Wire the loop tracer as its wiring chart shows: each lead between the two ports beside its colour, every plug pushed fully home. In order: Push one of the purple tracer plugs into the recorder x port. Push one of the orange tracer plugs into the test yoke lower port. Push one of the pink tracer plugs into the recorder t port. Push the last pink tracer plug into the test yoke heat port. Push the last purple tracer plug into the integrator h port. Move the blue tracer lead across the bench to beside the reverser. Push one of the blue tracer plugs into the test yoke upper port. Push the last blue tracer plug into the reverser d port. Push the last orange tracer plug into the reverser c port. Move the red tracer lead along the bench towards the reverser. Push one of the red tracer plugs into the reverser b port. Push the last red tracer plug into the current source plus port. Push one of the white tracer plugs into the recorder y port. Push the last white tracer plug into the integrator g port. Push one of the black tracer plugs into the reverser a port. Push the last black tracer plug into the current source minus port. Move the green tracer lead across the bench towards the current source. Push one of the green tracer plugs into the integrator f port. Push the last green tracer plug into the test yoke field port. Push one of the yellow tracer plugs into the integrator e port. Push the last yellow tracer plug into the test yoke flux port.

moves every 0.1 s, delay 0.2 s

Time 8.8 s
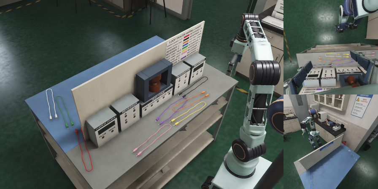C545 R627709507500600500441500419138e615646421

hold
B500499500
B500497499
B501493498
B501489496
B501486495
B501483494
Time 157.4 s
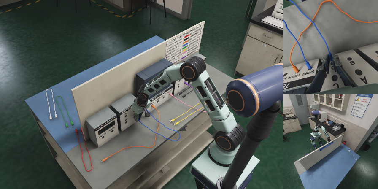C545 R496802497486598515425500434011e558669456

R490500511
R490501511
R490501510
R491501510
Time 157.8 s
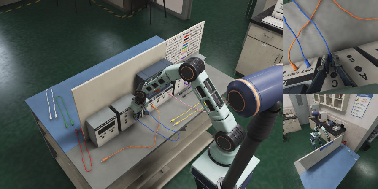C545 R494802499487598515425500434011e557671458

R491501510
R492501509
R495501505
R498501502
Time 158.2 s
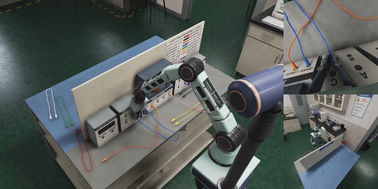C545 R493802500488598514425500434011e556673459

R500501500
R501501499
hold
hold
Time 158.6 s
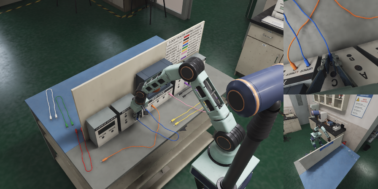C545 R493802500486598515425500434011e557671458

R501501499500500500514
R501501499500500500513
hold
hold
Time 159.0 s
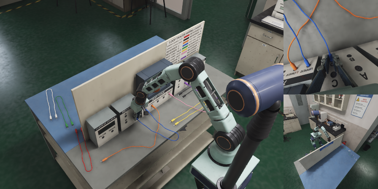C545 R494802500486598515425500434017e557671458

R500497499
R501487496500499500500
R501477491500497500500
R496478479500490500500
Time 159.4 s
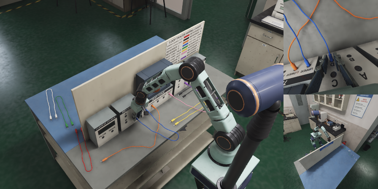C545 R494801499486598515425500434024e557671458

R489486467501483500500
R482497461501478500500
R477502460500475501500
R475504463500475501500
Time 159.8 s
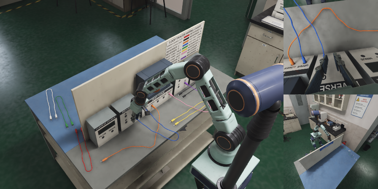C545 R491793488483598514439500421024e561665453

R472503464500475501500
R470503464500474501500
R471504465500475501500
R471503465500475501500e489515510
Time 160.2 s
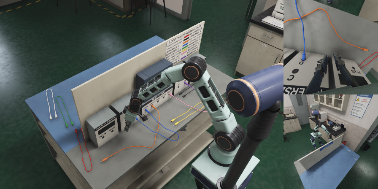C545 R481794474478597508468500405024e558667453

R471503464500474501500e488517511
R471504465499474501500
R470504464499474502500
R471505466499476502500
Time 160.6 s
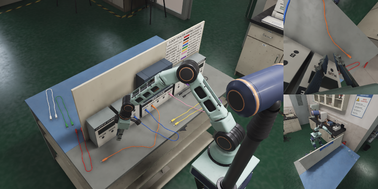C545 R467796457477597498512500401024e553673456

R472505466499476501500
R476505470500479501500
R479506474500482502500
R484510481500487501500
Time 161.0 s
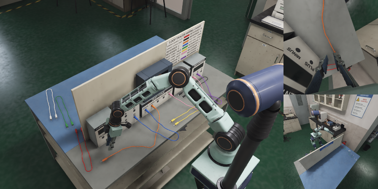C545 R454798442478597488546499411024e545683458

R490514489500492501500
R495511494499496501500
hold
hold
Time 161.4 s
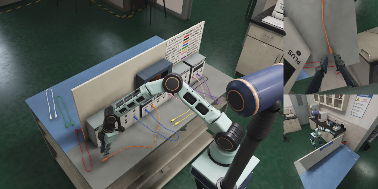C545 R448803435480597484561500421024e538691458

hold
R499506500
R498513499
R498518498
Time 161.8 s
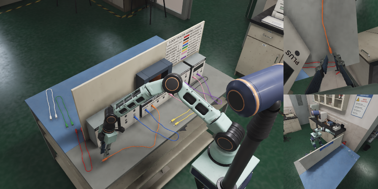C545 R448804435479596484561500421024e538692458

R498520499
R499520499
R499516499
R500513500
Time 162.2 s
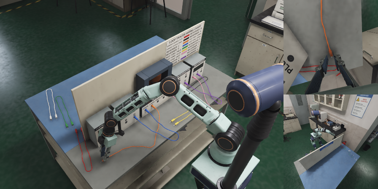C545 R447812434480597484561500421024e535696458

R500509501
R500505500
R500503500
hold
